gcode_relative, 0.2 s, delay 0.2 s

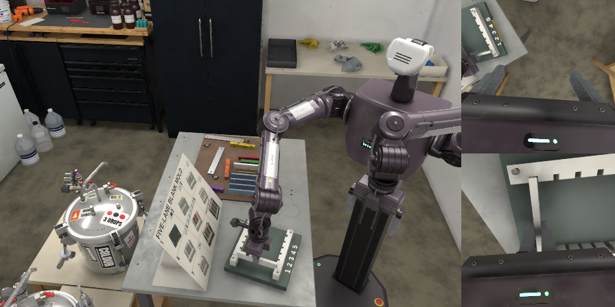R 609 -168 70, 1 0 -100, -94 -33 -1, 9. L 511 123 404, 0 0 -100, 0 100 0, 110. Base. Camera 1259 277 1162, -59 -51 -62, -65 76 -1

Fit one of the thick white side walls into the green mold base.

T1 G91 G1 X-0.1 Y-0.6 Z-4.4 A0.0 B0.0 C0.0 S0.4
